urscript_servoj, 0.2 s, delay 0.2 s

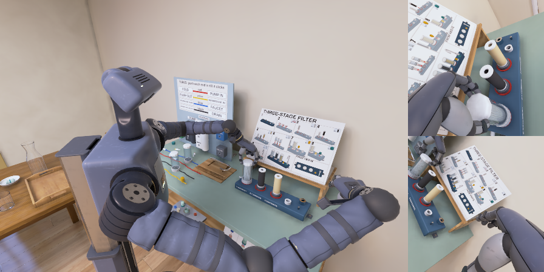R joints 60 17 -14 63 73 -83 -62, 697 -140 260, 29 31 -91, 22 90 38, 96, tips 15 -12 123, 21 106 124, 4 106 125, -13 107 122, -28 104 102. L joints 46 62 -42 113 59 -71 27, 536 287 164, -1 1 -100, -97 26 1, 45, tips 16 -16 124, 24 -75 125, 6 -77 125, -10 -40 61, -21 -40 55. Torso joints 749. Base. Camera 213 -602 742, 9 91 -41, 99 -12 -3
servoj([1.0543, 0.2895, -0.2407, 1.0989, 1.2705, -1.4516, -1.0740]) # right
rq_move(0) # right
set_thumb([0.015, -0.012, 0.123]) # right
set_index([0.021, 0.106, 0.124]) # right
set_middle([0.004, 0.106, 0.125]) # right
set_ring([-0.013, 0.107, 0.122]) # right
set_little([-0.028, 0.104, 0.102]) # right
servoj([0.7949, 1.0843, -0.7369, 1.9733, 1.0217, -1.2318, 0.4626]) # left
rq_move(135) # left
set_thumb([0.016, -0.016, 0.124]) # left
set_index([0.024, -0.075, 0.125]) # left
set_middle([0.006, -0.077, 0.125]) # left
set_ring([-0.010, -0.040, 0.061]) # left
set_little([-0.021, -0.040, 0.055]) # left
set_torso([0.749])
set_base([0.000, 0.000, 0.0000])

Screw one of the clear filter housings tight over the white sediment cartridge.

servoj([1.0564, 0.2881, -0.2419, 1.0942, 1.2694, -1.4506, -1.0757]) # right
servoj([0.8560, 1.0415, -0.7244, 1.6969, 1.5688, -1.2444, -0.5330]) # left
rq_move(172) # left
set_thumb([0.015, -0.037, 0.120]) # left
set_index([0.023, -0.065, 0.124]) # left
set_middle([0.006, -0.065, 0.123]) # left
set_ring([-0.010, -0.041, 0.058]) # left
set_little([-0.021, -0.041, 0.052]) # left
